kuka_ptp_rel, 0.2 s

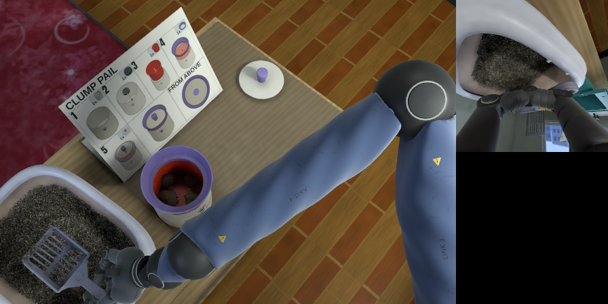R joints 125 26 -118 124 -34 -12 47, 721 118 182, 44 53 -73, -76 65 1, 0, tips 0 -2 164, 15 -26 119, -15 32 179. Torso joints 531. Base. Camera 444 -28 1173, 30 -26 -92, -65 -76 0

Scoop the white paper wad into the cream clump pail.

PTP_REL {A1 -0.02, A2 0.06, A3 0.00, A4 0.05, A5 -0.01, A6 -0.04, A7 -0.04}
